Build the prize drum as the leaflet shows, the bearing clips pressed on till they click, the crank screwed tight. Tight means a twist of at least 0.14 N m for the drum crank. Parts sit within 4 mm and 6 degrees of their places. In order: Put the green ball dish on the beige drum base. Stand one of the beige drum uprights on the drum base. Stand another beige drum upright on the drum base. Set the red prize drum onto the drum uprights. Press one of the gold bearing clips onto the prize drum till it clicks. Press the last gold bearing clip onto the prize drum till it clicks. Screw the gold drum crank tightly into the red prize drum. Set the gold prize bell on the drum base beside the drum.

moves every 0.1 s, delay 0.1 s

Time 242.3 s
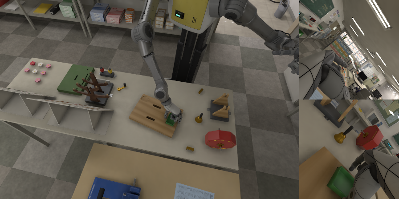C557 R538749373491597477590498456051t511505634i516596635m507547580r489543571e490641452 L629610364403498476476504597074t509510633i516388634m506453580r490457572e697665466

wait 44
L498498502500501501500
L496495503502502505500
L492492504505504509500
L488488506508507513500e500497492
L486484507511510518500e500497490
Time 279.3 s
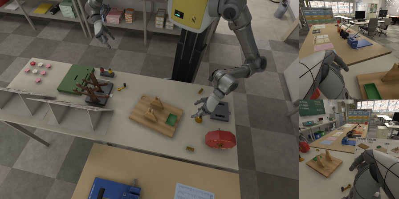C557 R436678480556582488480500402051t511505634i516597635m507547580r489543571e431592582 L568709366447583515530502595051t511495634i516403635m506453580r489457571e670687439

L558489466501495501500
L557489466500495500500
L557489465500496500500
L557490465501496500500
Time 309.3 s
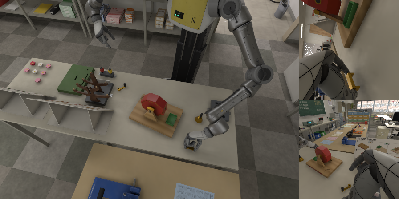C557 R436678480556582489480500402051t511505634i516597635m507547580r489543571e431592583 L562751325482581444595499469023t514476634i516422635m507453574r489456566e647668399

L499446504500501501500t504458483m500500497r500499497
L498437505t504458483m500500497r500499497
L496434507500502500500t504458483m500500497r500499497
L494432509t504458484i507545480m500499497
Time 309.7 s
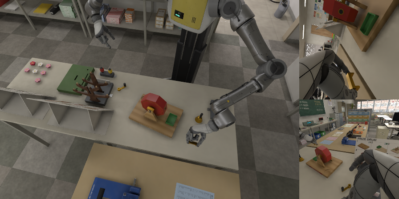C557 R436678480556582489480500402051t511505634i516597635m507547580r489543571e431592583 L561727326481581444595500468022t514476634i516422635m507453570r489455562e656658398

L493433512501502500500t504458484r500499499
L491434515501502501500t504458484r500499499
L488435519500502501500t504458483
L484438524500502500500t504458484
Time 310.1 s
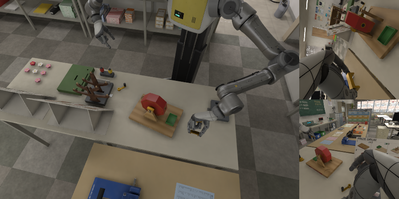C557 R436678480556582489480500402051t511505634i516597635m507547580r489543571e431592583 L558699332480581444594500466023t514476634i517422635m507452568r489454560e663643396

L480441529500502500500t504458484
L475449537501502500500t504458484
L471457543501502500500t504458484
L467467548501503501500t504458484
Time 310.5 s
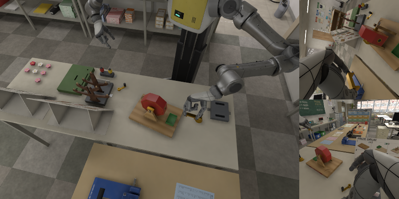C557 R436678480556582489480500402051t511505634i516597635m507547580r489543571e431592583 L549676346479581445593499464023t514476634i517422635m507452568r489454560e664634394

L465476552500503501500t504458484
L464488555500502500500t504458484
L463498556500502500500t504458484
L463509555t504458484
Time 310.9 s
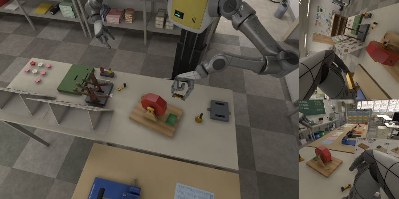C557 R436678480556582489480500402051t511505634i516597635m507547580r489543571e431592583 L534668368477581445592499461023t514476634i517422635m507452568r489454560e655639390

L465518553501502501500t504458484
L469531548501503501500t504458484
L473542542t504458484
L479552533500502500500t504458484
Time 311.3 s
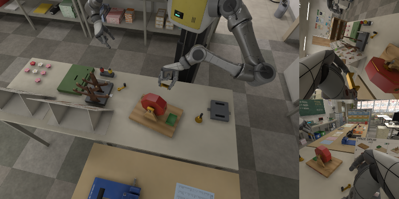C557 R436678480556582489480500402051t511505634i516597635m507547580r489543571e431592583 L519678389475581447591500458023t514476634i517422635m507452568r489454560e638656388

L486557525500502500500t504458484
L492557516t504458484
L496553509t504458484
L500544504500501500500t504458484
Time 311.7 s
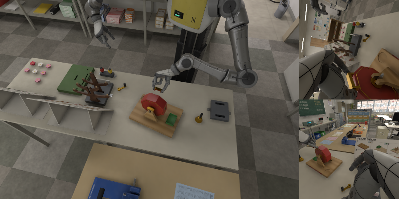C557 R436678480556582488480500402051t511505634i516597635m507547580r489543571e431592583 L512702399475581447590500457023t514476634i517422635m507452568r489454560e631675398

L502534501t504458484
L502519500500501501500t504458484
L502506500t504458484
L502500500t504458484
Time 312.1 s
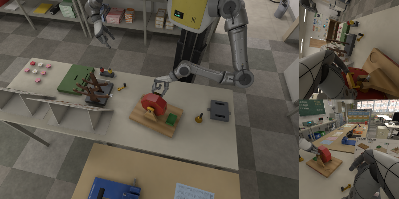C557 R436678480556582488480500402051t511505634i516597635m507547580r489543571e431592583 L512714400474581447590500456023t514476634i517422635m507452568r489454560e633682404

Lt504458484
Lt504458484
Lt504458484
Lt504458484
L502499499t504458484
Lt504458484
L502499500t504458484
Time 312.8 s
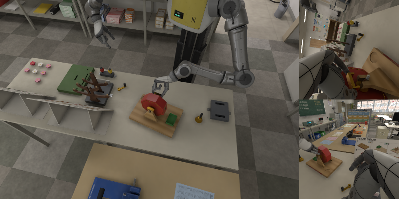C557 R436678480556582488480500402051t511505634i516597635m507547580r489543571e431592583 L512714399474581447590500456023t514476634i517422635m507452568r489454560e633682405

Lt504458484
Lt504458484
L502500500499500500500t504458484
L502502500498499500500t504458484
L502504501t504458484
L502505501t504458484
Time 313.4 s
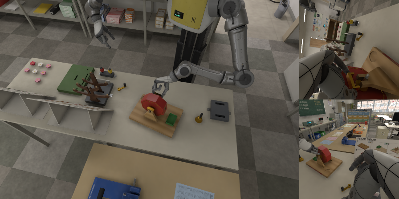C557 R436678480556582488480500402051t511505634i516597635m507547580r489543571e431592583 L513715399474580446590500456023t514476634i517422635m507452568r489454560e633683405

L502506500t504458484
L502506500t504458484
L502505501t504458484
L502504501t504458484
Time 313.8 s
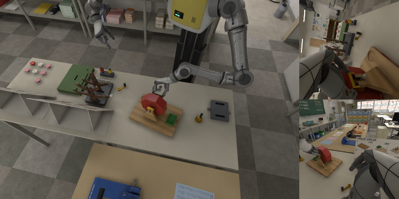C557 R436678480556582488480500402051t511505634i516597635m507547580r489543571e431592583 L513718399474580446590500456023t514476634i517422635m507452568r489454560e634684407

L501505500t504458484
L501505500t504458484
L502505500t504458484
L502505500t504458484
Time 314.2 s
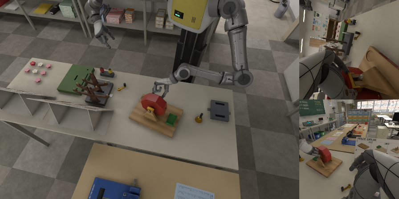C557 R436678480556582488480500402051t511505634i516597635m507547580r489543571e431592583 L513720399474580446590500456023t514476634i517422635m507452568r489454560e634685408

L502507500t504458484
L502509500t504458484
L502511500t503458483
L502513500t505457483i507544481
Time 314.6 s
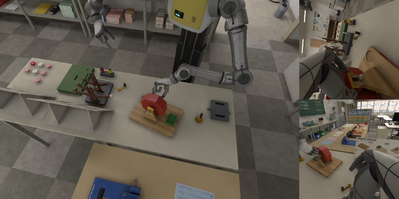C557 R436678480556582488480500402051t511505634i516597635m507547580r489543571e431592582 L513721399473579445590500456023t514476634i516422635m507452568r489454560e634686408

L502513500t505457483
L501500499500500500500t505457483
Lt505457483
L501501499t505457483
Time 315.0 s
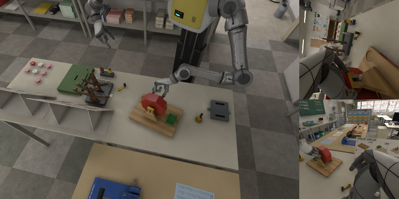C557 R436678480556582488480500402051t511505634i516597635m507547580r489543571e431592582 L513720399473579445590500456023t514477634i516422635m507452568r489454560e634686409

Lt505457483
Lt505457483
Lt505457483
Lt505457483
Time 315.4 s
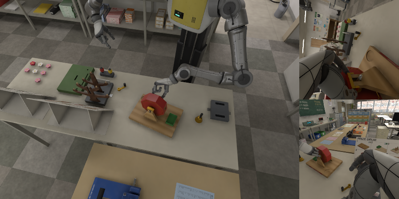C557 R436678480556582488480500402051t511505634i516597635m507547580r489543571e431592583 L513721399473579445590500456023t514476634i516422635m507452568r489454560e634686409

Lt505457483
Ri500501500m500500501 Lt505457483
Rt499496500i503506501m499501514 Lt505457483
Rt498491500i506509501m498513536 Lt505457483
Rt498487499i506509500m499545550 Lt505457483
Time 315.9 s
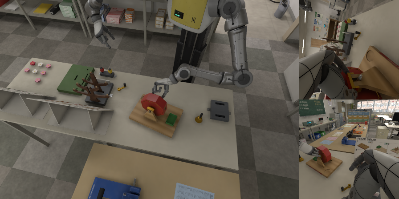C557 R436678480556582488480500402052t511504634i517599636m507547584r489543571e431592583 L512721399473579445590500456023t514476634i516422635m507452568r489454560e634686409

Rt498489499i507510499m501561540 Lt505457483
Rm502545518 Lt505457483
Rm502527502 Lt506457483
Lt506457483
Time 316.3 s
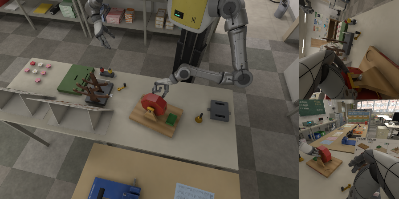C557 R436678480556582488480500402100t509490633i525611635m506602636r489543571e431592583 L513721399473579445590500456023t514476634i516422635m507452568r489454560e634686409

Rm500507500 Lt506457483
Rt500502500i500499500m500499500 L502501500501500499500t505458484i506542482
R504506495500498502500t501506501i500494501m500494500 L502502500t502479495i502522495
R507516488501495506500t501509501i500491501m500491500 Lt500501500i499500500
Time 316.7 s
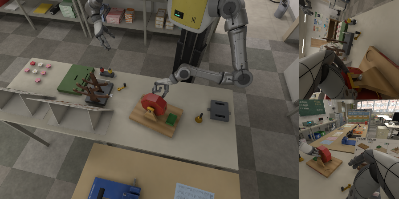C557 R436678480556582488480500402104t509490633i526612635m507612635r489543571e431592583 L513720399473579446590500456023t514476634i517422635m507452568r489454560e634686408

R510528480502490512500t502510500i500489500m500490500 Li500499500
R513536473502486517500t502510500i500489500m500489500
R514537471500484519500t502510500i500490500m500489500e484506454 Lt500500499i501500500
R514532475499485519500t502510500i500490500m500489500 L502499500t500501500i500499500
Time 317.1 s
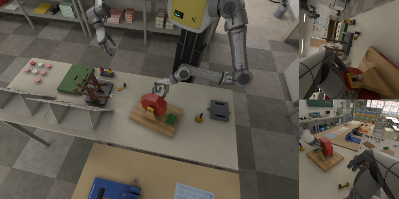C557 R439689473544590498493501400081t511502634i526599636m507600635r489543571e425596571 L513721399474580446590500456027t514479634i516420635m507452568r489454560e634686408

R513528480498485518500t502511500i500490500m500489500e490512466 Lt499505500i500496500m500500501r500500501
R515531480496484519500t502511500i500489500m500489500e491535476 L502497502t499509500i500491500m500501506r500502505
R515537477494482522500t502510500i500489500m500489500e492553480 Lt498509500i500486500m500502508r500502508
R515541474492480524500t501509500i500495500m500495500 L503491506501499499500t499509500i500488500m500501508r500502508
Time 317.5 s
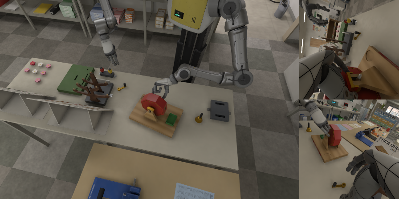C557 R443704463519598504517501401055t513515634i526586636m507586635r489543571e420602556 L513721399474580446590500456033t513483634i516416635m507452570r489454561e634685408

R514542473491480523500t500502500i500495500m500495500 L506481511502497499500t499509500i500490500m500500506r500501506
R512544476490481521500t500502500 L508473513507492497500t498510500i500491500
R509545479489483519500m500498500 L509467511514485495500t499508500m500500503r500500502
R503541485490486515500t500499500 L508465504520480494500i500497500
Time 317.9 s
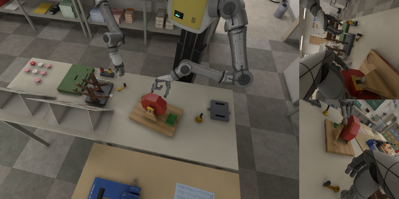C557 R447722451486599494545501411041t514521634i526579636m507578635r489543571e419626548 L515714403478583448592500461051t511495634i516401636m507453579r489457570e633685407

R498534490492490510500t500502500 L508466497522478494500i500501500
R497522495495494506500t500505499i500497499m500497499 L509469489523478496500
Rt500500501i500500499m499500500 L510472484524477498500
Rt500501500m500501500 L512477480524477500500
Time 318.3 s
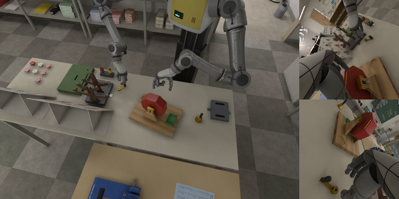C557 R446736445473594481558500419038t514523634i526577636m507577635r489543571e422643546 L519701403497596473600500491057t510499634i516398636m507453580r489456571e627682403

R501499501i500502500 L513481477523477502500
Rt500501500 L514486476522477504500
L515490475522477506500
L517495474522477508500
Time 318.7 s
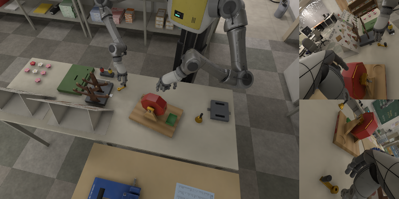C557 R446736445472594480559500419038t514524634i526578635m507578635r489543571e423644546 L524693395499600507597500525057t510499634i516399636m507453580r489456571e629680401

L518500474521477509500
L518505475519478511500
L518509475518478513500
L518515477517477515500
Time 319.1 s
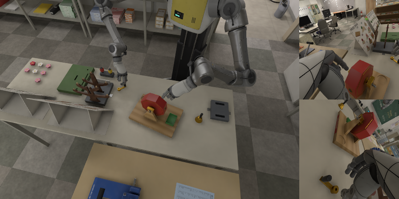C557 R446737445472594480559500419038t514524634i526578635m507578635r489543571e423644547 L530693385478591535583499555057t510499634i516399636m507453580r489456571e638685408

L517520479516477516500e509529544
L512524484513478516500
L504528490511480516500
L497527497508483514500
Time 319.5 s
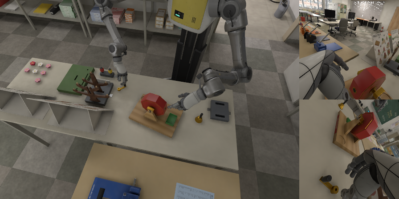C557 R446736445472594480558500419038t514524634i526578635m507578635r489543571e423644547 L535700375446573543561498579057t510499634i516399636m507453580r489456571e643696426

L491522503505487511500
L491513505503492506500
hold
L500500502500499501500
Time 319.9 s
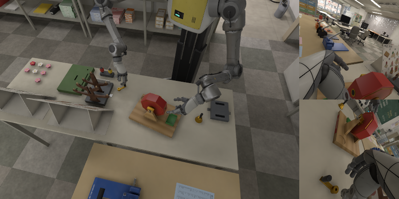C557 R446737445472594480558500419038t514524634i526578635m507578635r489543571e423644546 L532708375428558538545498589057t510499634i516399636m507453580r489456571e638705441

R501499500
hold
hold
L500499501
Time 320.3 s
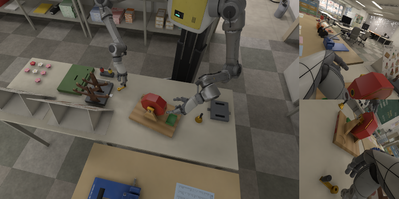C557 R446737445472594480559500419038t514524634i526578635m507578635r489543571e423644546 L532708375427558537544498590057t510499634i516399636m507453580r489456571e638705442

L499499502
hold
L500500501
hold
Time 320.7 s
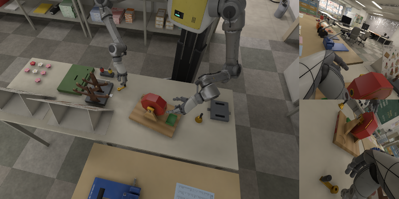C557 R446737445472594480559500419038t514524634i526578635m507578635r489543571e423644546 L531708375427558537544498590057t510499634i516399636m507453580r489456571e638705442

hold
R496513498i500499501m500499500
R492526495
R490533493i500499500
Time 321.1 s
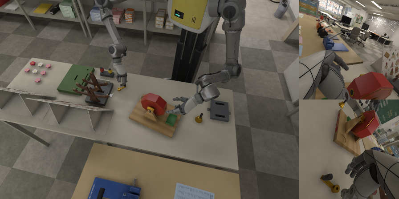C557 R445741445472594480558500419037t514524634i526578636m507578635r489543571e423645546 L531709375427558537544498590057t510499634i516399636m507453580r489456571e638705442

R490532493
R492527495
R495519497
R498510498
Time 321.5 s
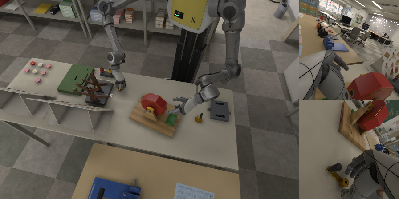C557 R441753442473594480559500419037t514524634i526577635m507577635r489543571e426654541 L531709375427558537544498590057t510499634i516399636m507453580r489456571e638705442

R500503500
hold
hold
Rt500502500m500499500
Rt501505500i500497501m500495500
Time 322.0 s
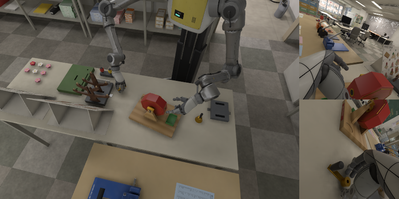C557 R440755441473594480559500419036t514524634i526576635m507577635r489543571e427656541 L531709375427558537544498590057t510499634i516399636m507453580r489456571e638705442

Rt501505500
Rt501505500i500496500m500495500
Rt501505500i500494500m500495500
Rt501504500i500493499m500495500
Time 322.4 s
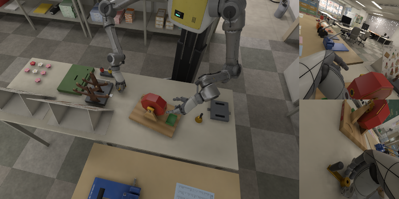C557 R441755441473594480559500419027t515530634i526574636m507572635r489543571e427656541 L531709375427558537544498590057t510499634i516399636m507453580r489456571e638705442

Rt501504500i500494500m500495500
Rt501504500i500493500m500495500
Rt500502500i500495500m499500500
Rt500499500i500493500m500501500
Rt500503499i500497499m500498499
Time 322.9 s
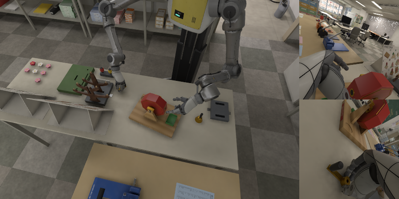C557 R441755441473594480559500419019t516533635i526568636m507567636r489543571e427656541 L531709375427558537544498590057t510499634i516399636m507453580r489456571e638705442

Rt501513497i499493498m500493498r500500499
Rt502523493i498489496m500489496r500500497
Rt503528490i498486495m499488495
R500499502500500501500t503526490r500500497
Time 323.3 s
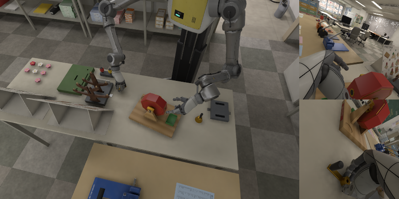C557 R441755441473594480559500419016t516534634i526567636m507566635r489544570e427657541 L531709375427558537544498590057t510499634i516399636m507453580r489456571e638705442

R501488502501498502500t503526490i498485495m499488495r500500497
R506474500502495505500t502525491r500500497
R519466496505489510500t502525491r500500497
R535466494508482515500t502525491r500501497
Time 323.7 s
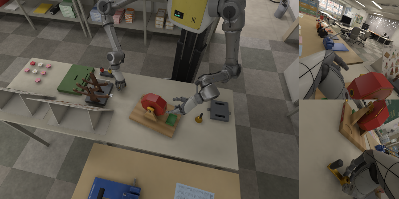C557 R441750441470593480561503421014t516536634i526567636m506565635r489544566e425652540 L531709375427558537544498590057t510499634i516399636m507453580r489456571e638705442

R544474492508478520500t502525491r500501497 L502499500
R548484492507477522500t502525491r500501497
R549490492505476522500t502525491r500501498e510484443
R547492493503476522500t502525491
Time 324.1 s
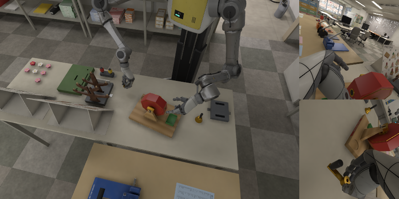C557 R457739437452585477577528443014t516536634i526567636m506565635r489545562e423639523 L531709375427558537544498590057t510499634i516399636m507453580r489456571e638705442

R544493494501476523500t502525491r500502499
R543494495500476523500t502525491
R542494495497477522500t502525491
R541495496495477522500t502525491
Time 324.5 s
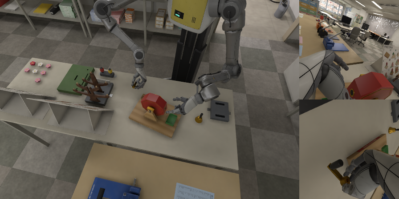C557 R475736433437566459578556472014t516536634i526567636m506565635r489547560e430637501 L531709375427558537544498590057t510499634i516399636m507453580r489456571e638705442

R540496496493476521500t502524491e528511462
R539496495491476521500t502524491e529511464
R539496495489477520500t502524491e529517471
R540496495487477518500t502524491i497484494e524529487
